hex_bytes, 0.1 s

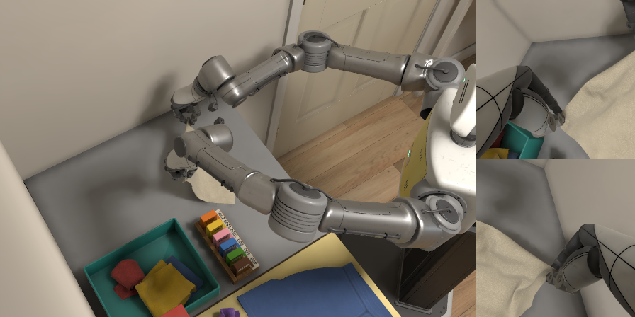R -67 1401 990, 15 99 -2, -98 15 11, 0, tips 18 44 133, 17 60 134, 7 48 68, -11 47 60. L -67 1379 790, 14 99 -2, 98 -15 -12, 0, tips 18 -44 133, 18 -58 134, 7 -48 68, -11 -46 60. Base. Camera 1504, 5 85 52, 100 -6 0

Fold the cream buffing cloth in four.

8038498377D6803800FFF8008008008008008008008008008008008007F97BA83881C800801FFF800800800800800800800800800800800800800800800
